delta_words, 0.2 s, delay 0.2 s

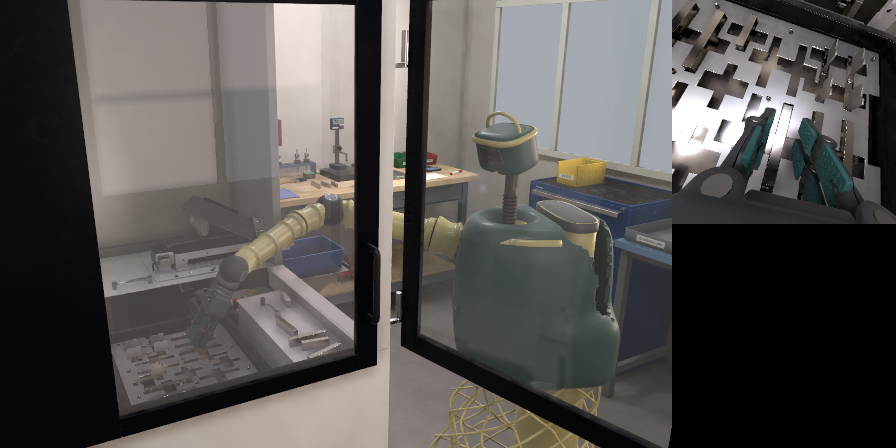R -422 858 1669, -47 84 -26, -47 1 88, 33. Base. Camera 961, 0 29 96, 100 1 0

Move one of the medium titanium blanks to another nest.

R left 2 down 22 near 2 B500500500
